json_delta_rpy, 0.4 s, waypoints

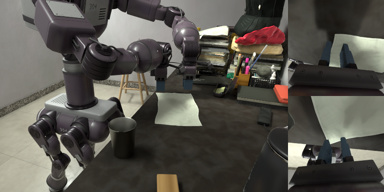R 541 -48 794, 0 1 -100, 31 -95 -1, 25. L 656 9 796, 0 0 -100, 33 -95 0, 25. Camera 823 -959 1172, -34 85 -41, 93 37 0

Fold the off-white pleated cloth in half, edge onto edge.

{"right": {"position": {"x": -8.6, "y": 13.7, "z": -0.2}, "rotation": {"roll": -0.1, "pitch": -0.3, "yaw": 0.1}}, "left": {"position": {"x": -0.1, "y": 0.0, "z": -0.7}, "rotation": {"roll": 0.1, "pitch": 0.2, "yaw": 0.1}}}
